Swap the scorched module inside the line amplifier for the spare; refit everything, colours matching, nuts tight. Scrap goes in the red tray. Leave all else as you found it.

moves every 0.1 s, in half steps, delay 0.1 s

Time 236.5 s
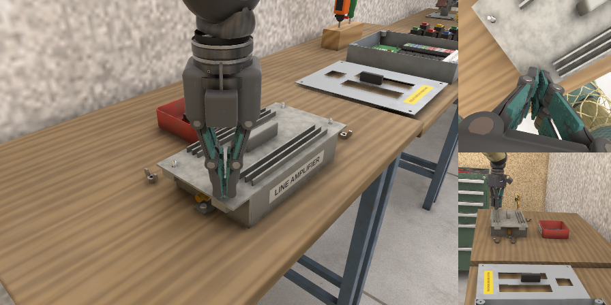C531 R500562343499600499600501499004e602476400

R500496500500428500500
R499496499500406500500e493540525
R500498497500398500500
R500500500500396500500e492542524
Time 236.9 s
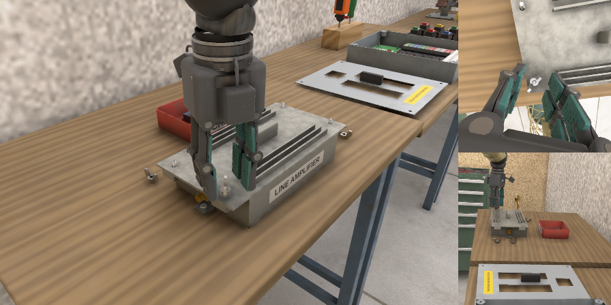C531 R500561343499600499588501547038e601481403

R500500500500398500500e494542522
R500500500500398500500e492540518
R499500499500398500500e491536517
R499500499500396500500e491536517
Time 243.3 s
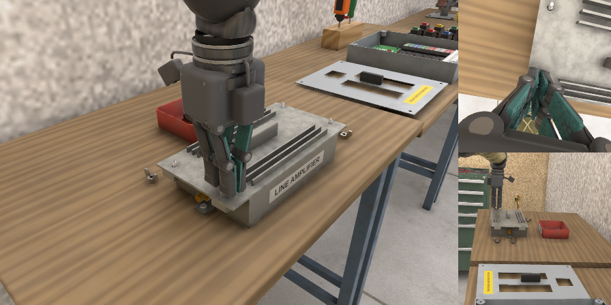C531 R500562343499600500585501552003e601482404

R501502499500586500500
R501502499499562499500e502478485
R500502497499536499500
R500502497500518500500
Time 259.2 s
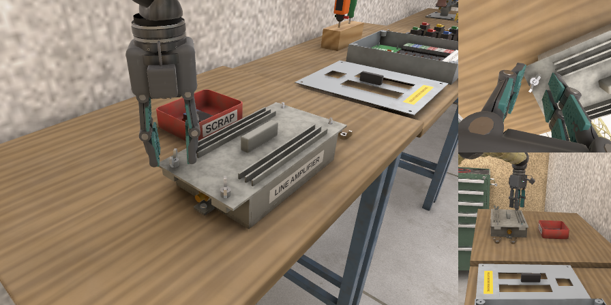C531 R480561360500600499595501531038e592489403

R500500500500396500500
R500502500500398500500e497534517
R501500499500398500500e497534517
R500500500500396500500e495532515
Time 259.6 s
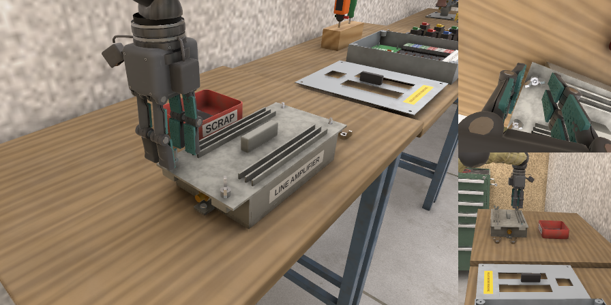C531 R481561360500600499545501589038e591496407

R499500499500396500500
R500500497500398500500e495526510
R500500497500398500500e497530511
R500500500500398500500e495530510
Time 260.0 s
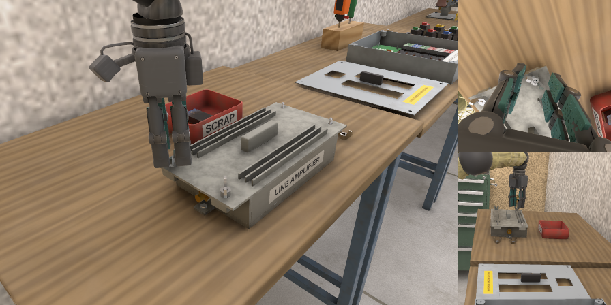C531 R481561360500600499469501595038e590502410

R500500500500396500500
R500502500500398500500e494526508
R500502500501400501462
R500504500500420500500e500522508
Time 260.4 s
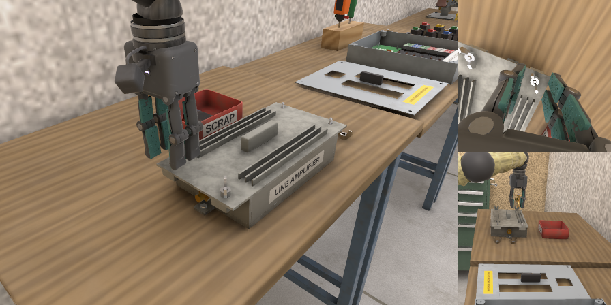C531 R481561360500600499411500546038e589507412

R500502497500446500500
R499502499500492500500
R500500497500534500500e501494499
R501498499500570500500
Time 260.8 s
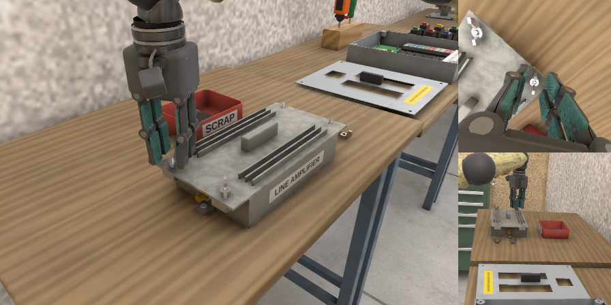C531 R481562360500600499407500536005e589509412

R500500500500594500500e503480494
R500500500500602500500
R500500500500604500500e503476492
R501500499500604500500
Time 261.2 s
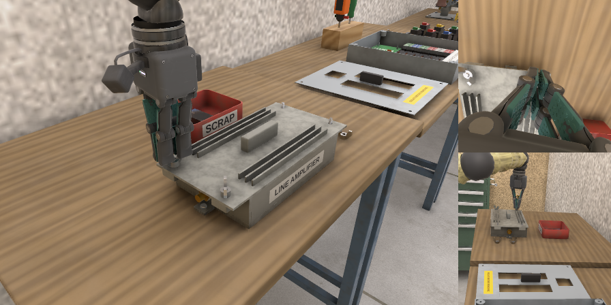C531 R480562360500600499456500590003e590504410

R501500499500602500500e505476490
R501500499500602500500
R501500499500604500500e503474489
R501500499500604500500
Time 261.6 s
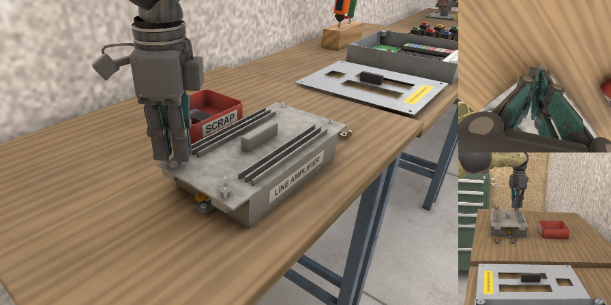C531 R480562360499600499532501595003e591498408

R501500499500604500500e502472487
R501500499500602500500
R500500497499602499500e502470485
R500500497499604499500
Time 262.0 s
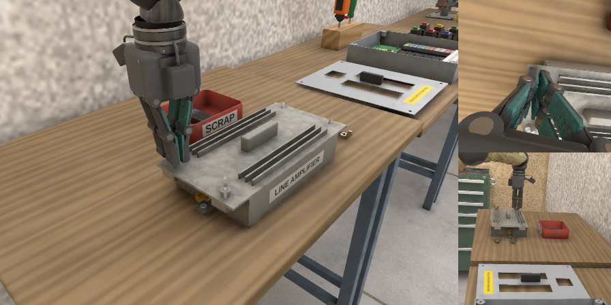C531 R480562360499600499585501553003e592493406

R500500497499600499500e502468482
R500500497499582499500
R500500497499554499532e500486492
R500498497500510500500
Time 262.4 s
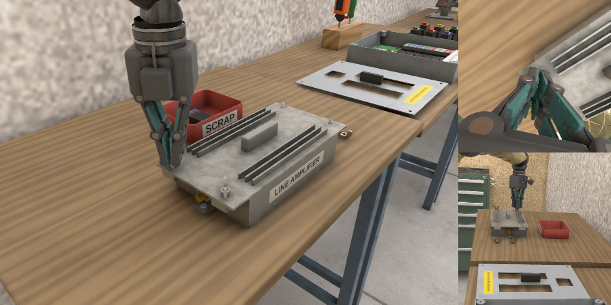C531 R481562360500600499599500486004e592485401

R501498499500466500500
R500496500500430500500e499528517
R500494500500406500500
R500498500500398500500e498534518
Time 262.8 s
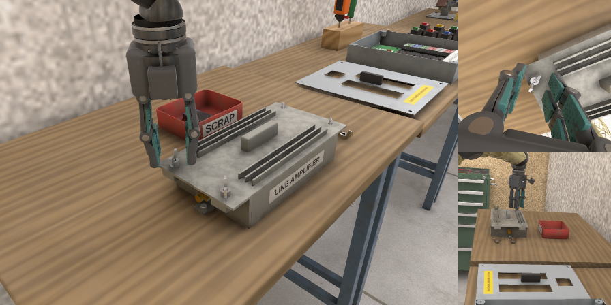C531 R481561360500600499595501531038e592489404

R499498499500398500500
R499500499500396500500e494534517
R500500500500396500500e495536518
R500502500500396500500
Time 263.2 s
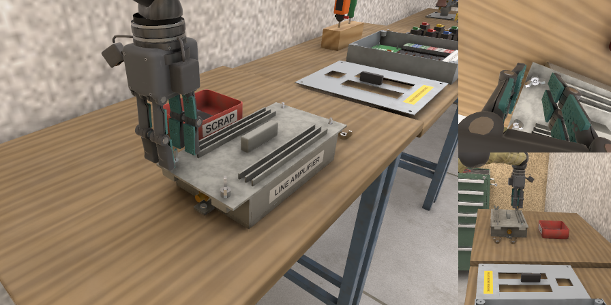C531 R481561360499600499545501589038e591497408

R500500500500398500500e495528510
R500498497500398500500e494532511
R500500500500398500500
R500500500500396500500e494526508
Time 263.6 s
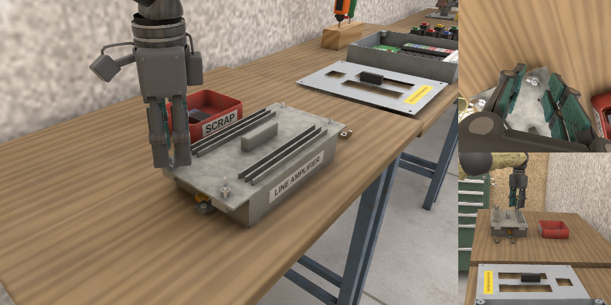C531 R481561360500600499469501595038e590502410

R500500497500396500500
R500504500500398500500e494528508
R500502500501400501462
R500504500500418500500e496522507
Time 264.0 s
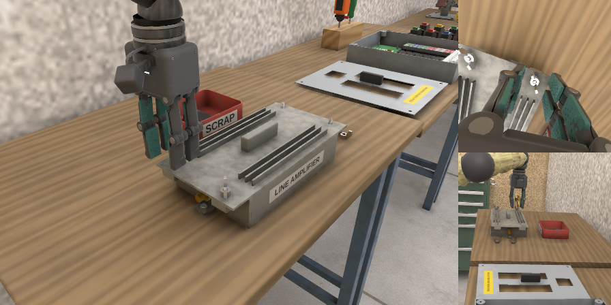C531 R481562360500600499411500546038e589508412

R499502499500446500500
R499502499500492500500
R501500499500534500500e501494499
R501500499500570500500
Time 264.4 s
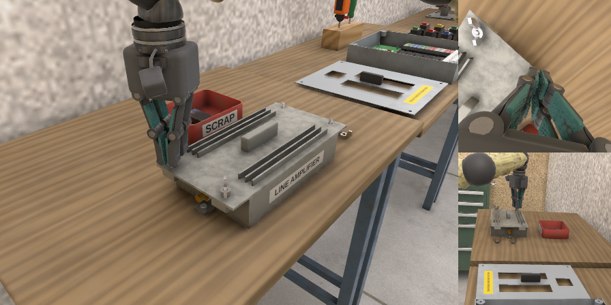C531 R481562360500600499407500536003e589509412

R501500499500594500500e506480495
R501500499500604500500e502480493
R501500499500604500500
R501500499500602500500e502474490
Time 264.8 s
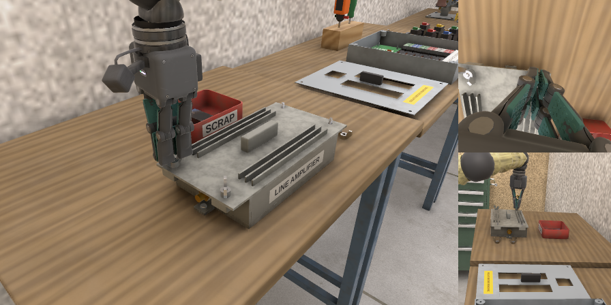C531 R481562360499600499456501590003e590504410

R501500499500604500500
R501500499499604499500e502476490
R501500499499604499500
R501500499500604500500e502474487
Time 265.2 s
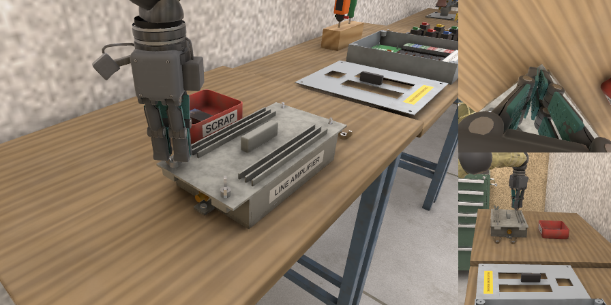C531 R481562360499600499532501595003e591498408

R500500497501604499500
R501500499500604497500e501470483
R501500499499602499500e500472486
R501500499500602500500e502470485
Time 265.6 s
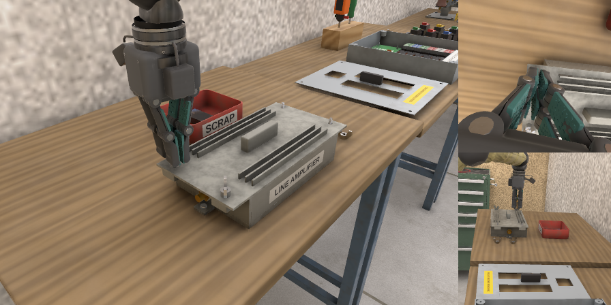C531 R481562360499600499590501544003e592491405

R501500499499598499500
R500500497499580499500e502474485
R500500497500558500500
R501500499500532500500
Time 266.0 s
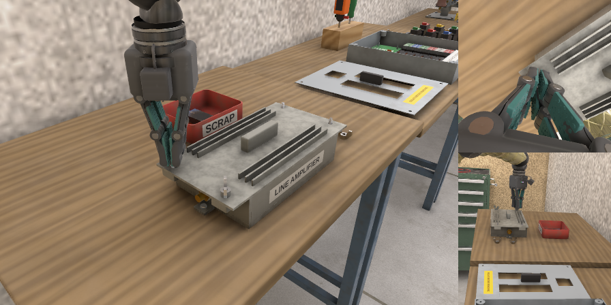C531 R481562360500600499599500489003e592486402

hold
hold
R500500497500478500532e498514507
R500498497500452500500
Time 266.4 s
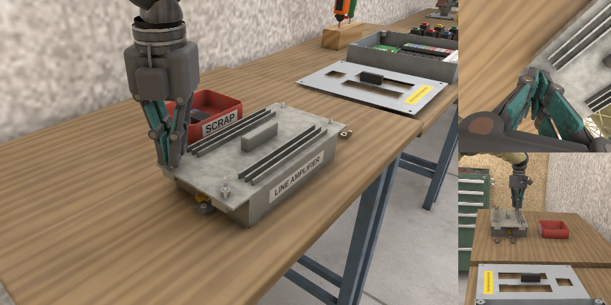C531 R481562360500600500599500485003e592486402

R500496497500424500500e498526515
R500494500500406500500
R500498500499398499500e496534520
R500500500500396500500e495536518
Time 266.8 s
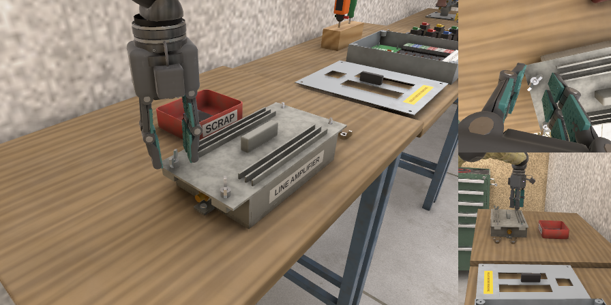C531 R481561360500600499591501541038e592490404

R500502500500398500500e497534517
R500498500500396500500e497532514
R499500499500398500500e495530513
R499500499500398500500e494530511
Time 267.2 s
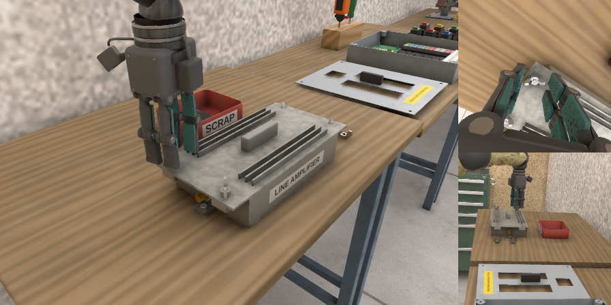C531 R481561360500600499536501593038e591497408

R501500499500398500500
R500500500500398500500e495526510
R500500500500396500500
R499500499500396500500e495528510
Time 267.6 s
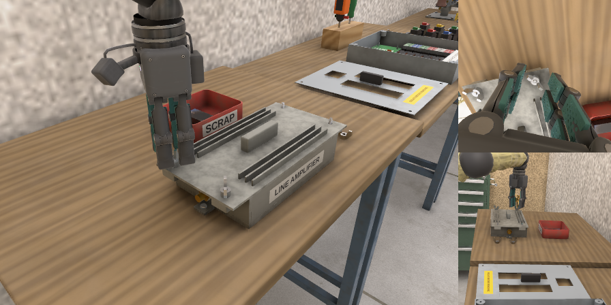C531 R481561360500600499451501587038e590504410

R500502497501396501500
R501504499500400500462e497526508
R500502500500420500500
R499502501500446500500
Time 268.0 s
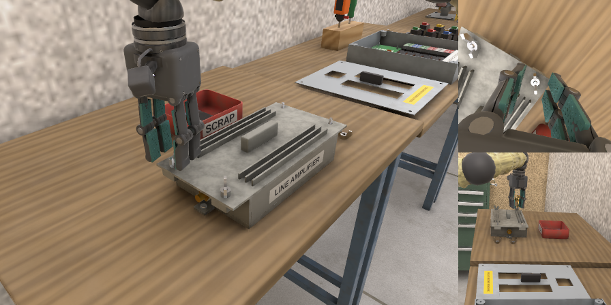C531 R481562360500600499406500533024e589509412

R500502497500492500500e499506501
R500500497500536500500e501496499
R500500497500570500500e502486496
R500500497500594500500
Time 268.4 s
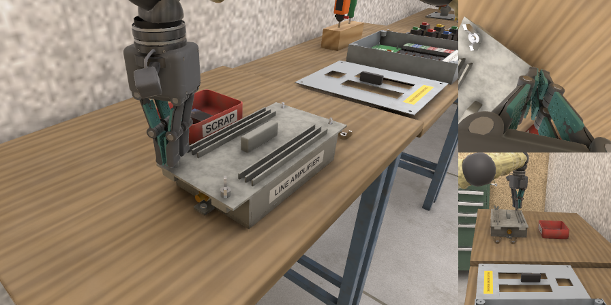C531 R481562361500600499413500550003e589509412

R500500497500604500500e503476492
R500500497500604500500e503478492
R500500497500604500500e503478492
R500500497500602500500
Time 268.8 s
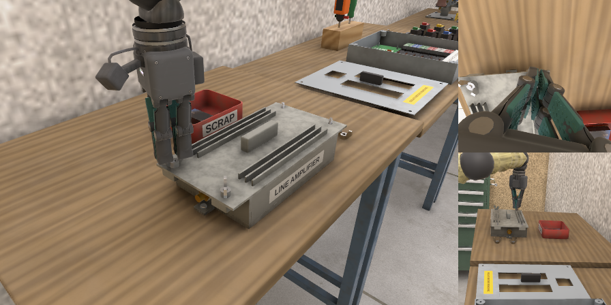C531 R481562360499600499475500597003e590503410

R499500499500602500500e502474490
R499500499500602500500
R499500499500604500500e503474489
R499500499500604500500
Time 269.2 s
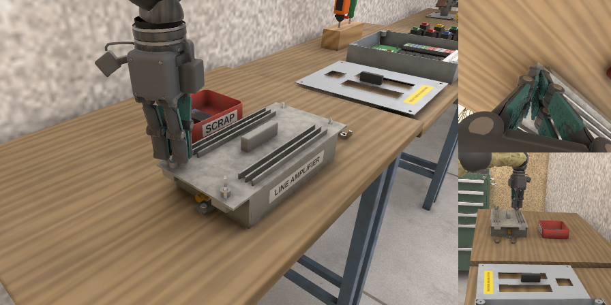C531 R481562360500600500550501587003e591497408

R500500500500604500500e503472486
R500500500500602500500
R500500500500602500500e502470485
R500500500500600500500
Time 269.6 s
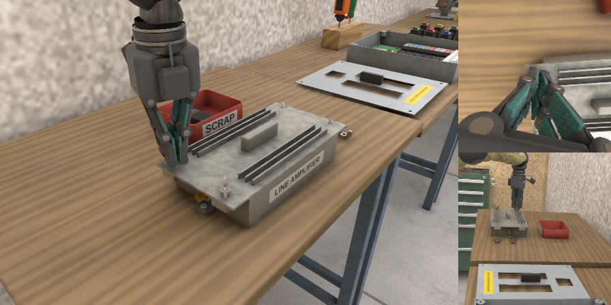C531 R481562360500600499597501526003e592490404

R500500500500580500500e500476486
R500500500500554500532
R500500500500510500500
R500498500500466500500e500512508
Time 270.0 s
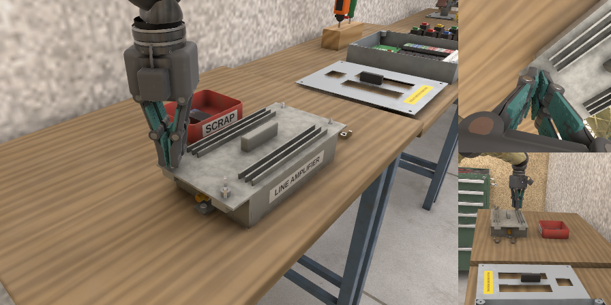C531 R481562360500600499599500488019e592486402

R500496500500430500500
R500496500500406500500e498532518
R500498497500398500500
R499498499500398500500e497534517
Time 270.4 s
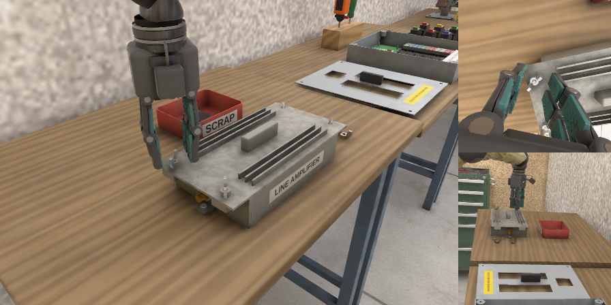C531 R481561360499600499591501541038e592490405

R500498500500398500500
R500500500500396500500e497532514
R501500499500396500500e497532514
R500500497500398500500e494530511
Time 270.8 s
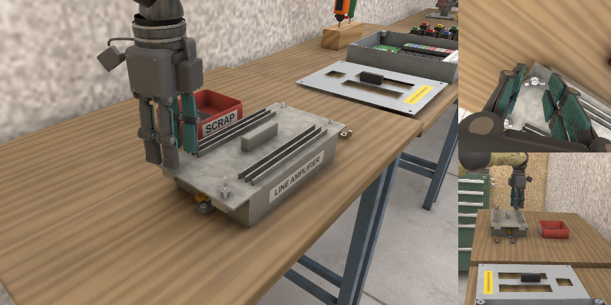C531 R481561360499600499526501597038e591499409

R499500499500398500500e495528510
R500500500500398500500e495528510
R500500500500398500500e495526510
R500500500500398500500e493524507
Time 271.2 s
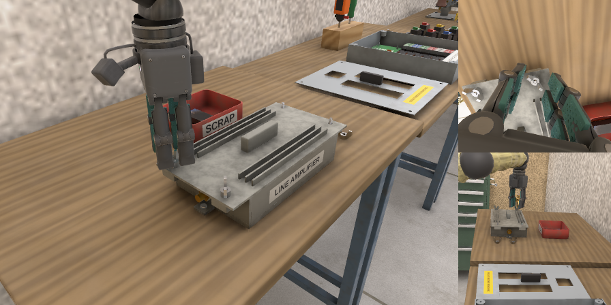C531 R481561360500600499451501587038e590505411

R499502499501396501500e496524507
R501504499501400501462
R500504500500420500500e497520506
R500502500500446500500
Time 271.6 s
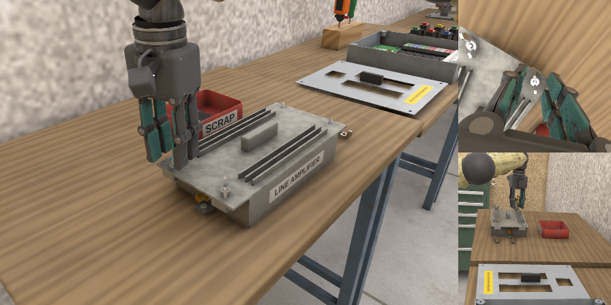C531 R481562360499600499408500539024e589509412

R499502499500490500500
R501502499500534500500e497494497
R500502497500572500500
R500502497500594500500e502480493
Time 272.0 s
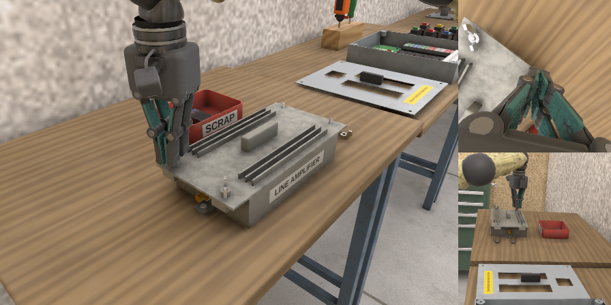C531 R481562360499600499410500543003e589510412

R500502497500602500500e502482493
R501502499499602499500
R501502499499604499500e503476492
R501502499500604500500e502480493
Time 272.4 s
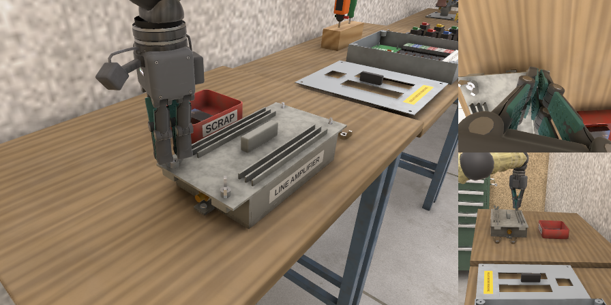C531 R481562360499600499474501597003e590503410

R501502499500604500500
R500502497499604499500e503472489
R500502497500602500500e502478490
R501502499500604500500
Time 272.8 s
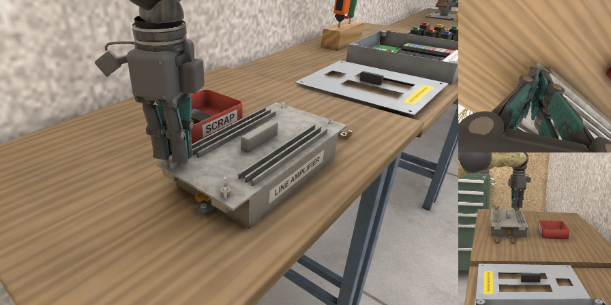C531 R481562360499600499550501587003e591498408

R501502499499604499500e502470485
R501502499499602499500e500472486
R501502499499602499500e502470485
R501502499499602499500e501470483
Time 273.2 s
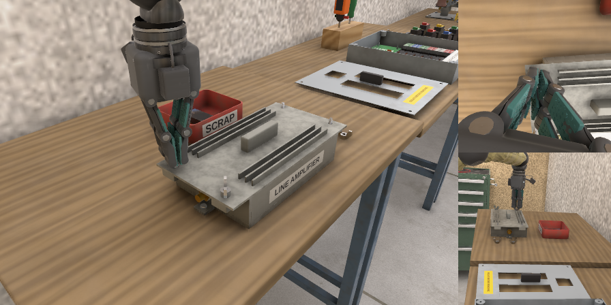C531 R481562360499600499593501537003e592493406

R501502499499586499500
R501502499499562499500e500482489
R501502499499536499500
hold
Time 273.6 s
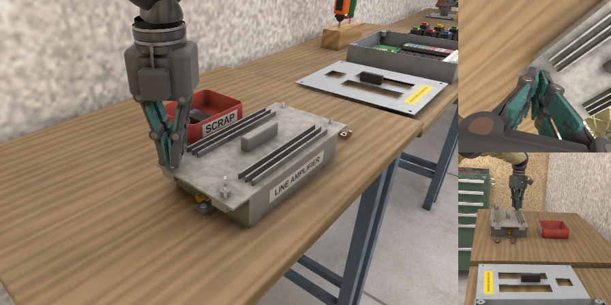C531 R481562360499600499599500484003e592487402

hold
R501502499500506500524
hold
hold
